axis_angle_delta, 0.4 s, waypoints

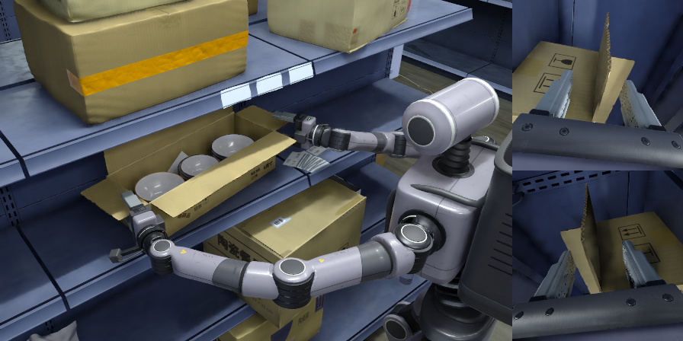R 619 -22 131, 98 21 -1, -1 1 -100, 65. L 657 547 133, 94 -34 -1, 1 0 100, 65. Camera -209 1159 941, 50 -65 -56, -79 -61 1

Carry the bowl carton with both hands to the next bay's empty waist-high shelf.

right position: -8.6 -0.8 0.3; rotation: 0.66 -0.72 -0.22 0.2; gripper: 7.8
left position: -8.3 2.3 0.1; rotation: -0.30 -0.11 -0.95 0.4; gripper: 7.8
